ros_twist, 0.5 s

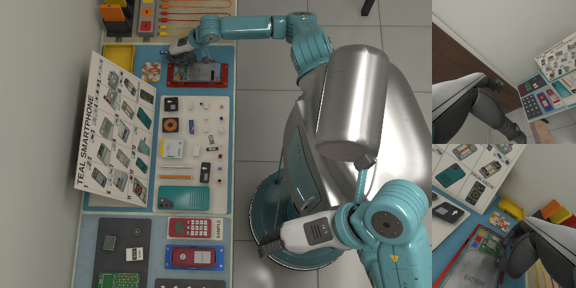R 369 -528 851, 5 11 -99, 91 -42 0, 1, tips 18 35 106, 18 57 108, 7 43 70. L 256 198 1483, 0 0 -100, -100 0 0, 96, tips 15 12 123, 21 -106 124, 4 -106 125. Base. Camera 387 268 2296, -4 -32 -95, -97 24 -4

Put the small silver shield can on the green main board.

right_twist: {linear: {x: 0.000, y: 0.001, z: 0.008}, angular: {x: 0.00, y: 0.00, z: 0.00}}
right_gripper: {position: 0.000}
right_thumb: {thumb_x: 0.000, thumb_y: 0.000, thumb_z: 0.000}
right_index: {index_x: 0.000, index_y: 0.000, index_z: 0.000}
right_middle: {middle_x: 0.000, middle_y: 0.000, middle_z: -0.007}
left_twist: {linear: {x: 0.000, y: 0.000, z: 0.000}, angular: {x: 0.00, y: 0.00, z: 0.00}}
left_gripper: {position: 0.096}
left_thumb: {thumb_x: 0.000, thumb_y: 0.000, thumb_z: 0.000}
left_index: {index_x: 0.000, index_y: 0.000, index_z: 0.000}
left_middle: {middle_x: 0.000, middle_y: 0.000, middle_z: 0.000}
cmd_vel: {linear: {x: 0.000, y: 0.000}, angular: {z: 0.000}}
